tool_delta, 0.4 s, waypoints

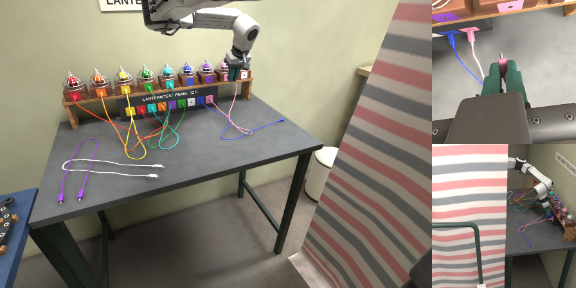R 74 320 991, -17 91 37, 91 0 42, 11. Base. Camera 1309, 1 56 83, 100 -1 0

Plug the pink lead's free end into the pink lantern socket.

R536517531497501503489 B500500500
